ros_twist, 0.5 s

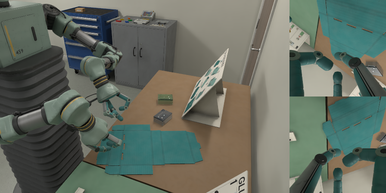R 598 -186 135, 18 37 -91, 40 82 41, 9, tips 0 0 147, 17 9 108, -16 10 109. L 564 -29 145, 59 -18 -79, -70 38 -61, 10, tips 0 0 147, 16 -10 108, -16 -10 108. Base. Camera 926 -646 688, -32 79 -53, 92 38 1

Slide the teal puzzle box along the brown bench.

right_twist: {linear: {x: 0.000, y: 0.000, z: 0.000}, angular: {x: 0.00, y: 0.00, z: 0.00}}
right_gripper: {position: 0.009}
right_thumb: {thumb_x: 0.000, thumb_y: 0.000, thumb_z: 0.000}
right_index: {index_x: 0.000, index_y: 0.000, index_z: 0.000}
right_middle: {middle_x: 0.000, middle_y: 0.000, middle_z: 0.000}
left_twist: {linear: {x: -0.052, y: 0.003, z: -0.014}, angular: {x: 0.03, y: 0.37, z: 0.18}}
left_gripper: {position: 0.010}
left_thumb: {thumb_x: 0.000, thumb_y: 0.000, thumb_z: 0.000}
left_index: {index_x: 0.000, index_y: 0.000, index_z: 0.000}
left_middle: {middle_x: 0.000, middle_y: 0.000, middle_z: 0.000}
cmd_vel: {linear: {x: 0.000, y: 0.000}, angular: {z: 0.000}}
